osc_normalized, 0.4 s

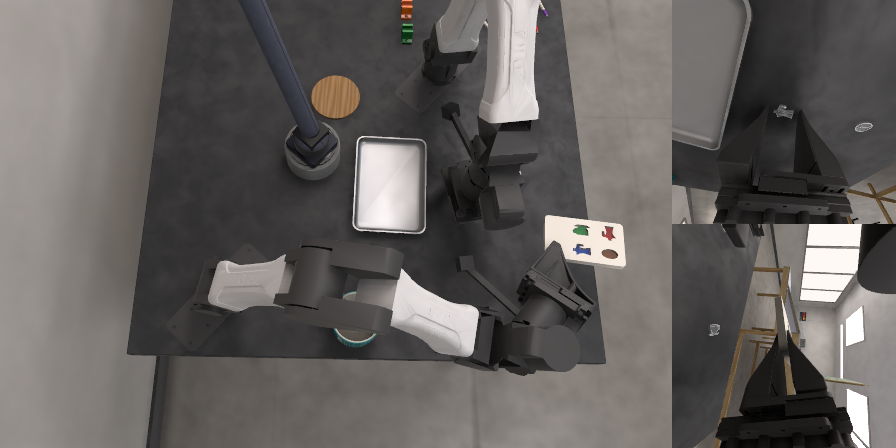R 422 94 119, 0 99 -14, -23 13 96, 8. L 236 134 13, 0 -2 -100, 60 80 -1, 38. Camera 317 -287 927, -20 22 -95, 74 67 0

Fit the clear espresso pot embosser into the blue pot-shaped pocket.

[0.000, 0.000, 0.000, 0.000, 0.000, 0.000, 0.91, 0.000, 0.000, 0.000, 0.001, 0.001, 0.004, 0.45]
